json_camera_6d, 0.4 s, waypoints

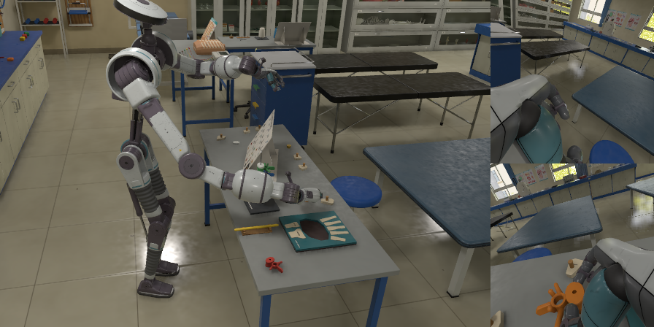R 300 170 2191, -5 27 96, 100 1 5, 19, tips 24 31 133, 25 84 135, 9 56 79. L 210 -435 2603, 63 78 8, -40 41 -82, 31, tips 24 -23 135, 24 -94 137, 9 -54 93. Base. Camera 1210, 3 -89 -46
{"right": {"position": [0.300, 0.170, 2.191], "rotation": [-0.008, -0.964, 0.267, 0.999, 0.006, 0.052], "gripper": 0.019, "thumb": [0.024, 0.031, 0.133], "index": [0.025, 0.084, 0.135], "middle": [0.009, 0.056, 0.079]}, "left": {"position": [0.210, -0.435, 2.603], "rotation": [0.670, -0.481, -0.566, -0.400, 0.408, -0.820], "gripper": 0.031, "thumb": [0.024, -0.023, 0.135], "index": [0.024, -0.094, 0.137], "middle": [0.009, -0.054, 0.093]}, "base": [0.000, 0.000, 0.000]}

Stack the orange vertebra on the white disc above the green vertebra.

{"right": {"position": [0.293, 0.088, 2.132], "rotation": [0.116, -0.966, 0.233, 0.986, 0.084, -0.145], "gripper": 0.004, "thumb": [0.024, 0.036, 0.132], "index": [0.027, 0.076, 0.133], "middle": [0.009, 0.056, 0.079]}, "left": {"position": [0.210, -0.435, 2.603], "rotation": [0.670, -0.480, -0.566, -0.400, 0.409, -0.820], "gripper": 0.031, "thumb": [0.024, -0.023, 0.135], "index": [0.024, -0.094, 0.137], "middle": [0.009, -0.054, 0.093]}, "base": [0.000, 0.000, 0.000]}
